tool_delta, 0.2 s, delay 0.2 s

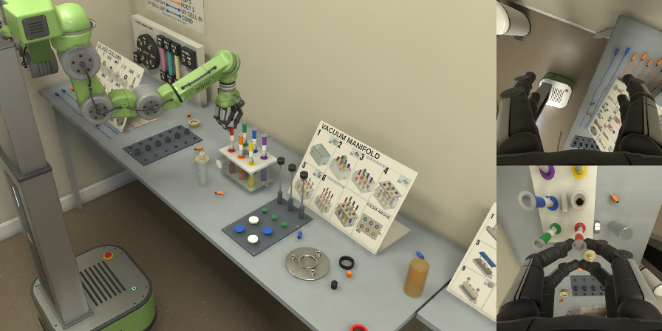R -73 985 1664, 0 100 0, -76 1 -64, 10, tips 19 -13 146, 18 14 147, -18 6 144, -18 -6 144. L -1028 919 2169, 0 100 -1, 54 0 84, 126, tips 18 74 147, 18 -74 147, -18 -74 147, -18 74 147. Base. Camera 1204, 0 58 82, 100 0 0

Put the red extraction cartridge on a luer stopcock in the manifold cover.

R499501501499502500490t500510496i500486494m500494497r500506497 L500500500500500500500 B500500500
